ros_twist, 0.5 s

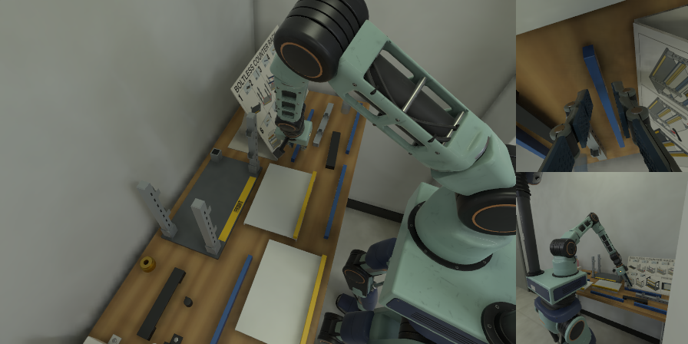R 455 -254 849, 8 -49 -87, 99 16 1, 28. Base. Camera 216 395 1564, 33 -53 -79, -87 -50 -3

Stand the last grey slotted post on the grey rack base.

twist: {linear: {x: -0.023, y: -0.088, z: 0.085}, angular: {x: -0.04, y: 0.01, z: -0.03}}
gripper: {position: 0.040}
cmd_vel: {linear: {x: 0.000, y: 0.000}, angular: {z: 0.000}}
